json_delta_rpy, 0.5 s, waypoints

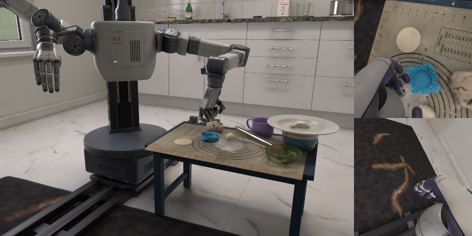R 496 -293 277, 0 0 -100, 100 0 0, 96, tips 15 -12 123, 21 106 124, 4 106 125, -13 107 122, -28 104 102. L 438 306 95, -7 49 -87, -13 86 50, 29, tips 16 -16 107, 16 -77 107, 6 -43 74, -10 -40 66, -22 -39 60. Camera 1527 -219 437, -91 30 -27, 31 95 0

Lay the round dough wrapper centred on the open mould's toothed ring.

{"right": {"position": {"x": 0.2, "y": 0.1, "z": -0.1}}, "left": {"position": {"x": 3.9, "y": -10.4, "z": 8.0}, "rotation": {"roll": -0.9, "pitch": -0.1, "yaw": 0.1}, "grip": 0.21, "thumb": {"thumb_x": 1.0, "thumb_y": -11.0, "thumb_z": 0.0}, "index": {"index_x": 1.0, "index_y": 10.0, "index_z": 1.0}, "middle": {"middle_x": 0.0, "middle_y": 0.0, "middle_z": 0.1}, "ring": {"ring_x": -0.1, "ring_y": 0.0, "ring_z": 0.0}, "little": {"little_x": 0.6, "little_y": 0.4, "little_z": -0.8}}}
